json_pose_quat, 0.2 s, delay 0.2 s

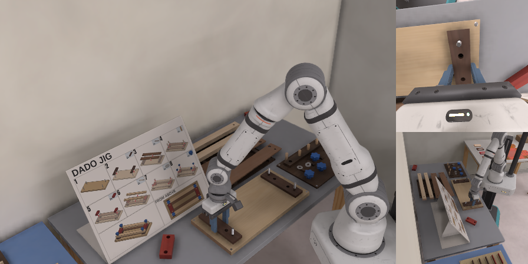R 458 -152 887, 0 0 -100, 85 53 0, 41. Base. Camera 665 849 1922, -12 -83 -55, -98 17 -4
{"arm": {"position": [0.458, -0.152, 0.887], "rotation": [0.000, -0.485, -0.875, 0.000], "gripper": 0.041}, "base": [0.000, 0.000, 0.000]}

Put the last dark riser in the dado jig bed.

{"arm": {"position": [0.458, -0.152, 0.882], "gripper": 0.031}}
